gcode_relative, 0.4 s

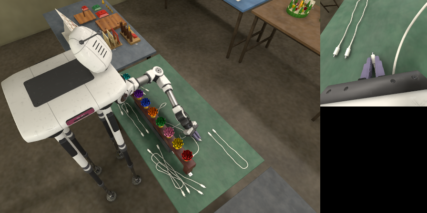R 593 -424 816, 23 -67 -70, -94 -33 0, 10. Base. Camera -20 -858 2248, 32 47 -82, 81 -58 -2

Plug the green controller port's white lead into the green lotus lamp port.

G91 G1 X-3.9 Y1.8 Z29.1 A4.6 B0.7 C-4.8 S0.5
